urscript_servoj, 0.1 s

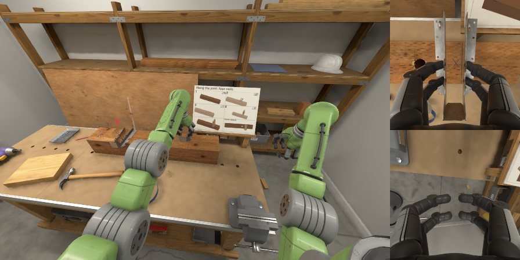R joints 31 7 91 28 69 -149 34, 533 -432 235, 26 0 -97, 97 -1 26, 12, tips 18 -14 131, 18 14 131, -18 14 131, -18 -13 130. L joints -16 59 40 6 33 -109 130, 735 22 206, 26 -4 -97, -18 -98 0, 35, tips 18 25 146, 18 -26 146, -18 -26 146, -18 26 146. Torso joints 748. Base. Camera 121 -6 707, 78 -4 -62, -5 -100 0
servoj([0.5446, 0.1249, 1.5918, 0.4917, 1.2093, -2.6006, 0.6002]) # right
rq_move(231) # right
set_thumb([0.018, -0.014, 0.131]) # right
set_index([0.018, 0.014, 0.131]) # right
set_middle([-0.018, 0.014, 0.131]) # right
set_ring([-0.018, -0.013, 0.130]) # right
servoj([-0.2715, 1.0275, 0.7010, 0.0974, 0.5814, -1.8945, 2.2629]) # left
rq_move(183) # left
set_thumb([0.018, 0.025, 0.146]) # left
set_index([0.018, -0.026, 0.146]) # left
set_middle([-0.018, -0.026, 0.146]) # left
set_ring([-0.018, 0.026, 0.146]) # left
set_torso([0.748])
set_base([0.000, 0.000, 0.0000])

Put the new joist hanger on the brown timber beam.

servoj([0.5446, 0.1222, 1.5951, 0.4920, 1.2103, -2.6020, 0.6012]) # right
set_thumb([0.018, -0.014, 0.130]) # right
set_index([0.018, 0.014, 0.130]) # right
set_middle([-0.018, 0.014, 0.130]) # right
set_ring([-0.018, -0.014, 0.130]) # right
servoj([-0.2729, 0.9085, 0.8285, 0.1010, 0.5928, -1.9107, 2.2732]) # left
rq_move(213) # left
set_thumb([0.018, 0.009, 0.141]) # left
set_index([0.018, -0.003, 0.138]) # left
set_middle([-0.018, -0.003, 0.138]) # left
set_ring([-0.018, 0.003, 0.138]) # left
set_base([0.000, 0.000, 0.0002])
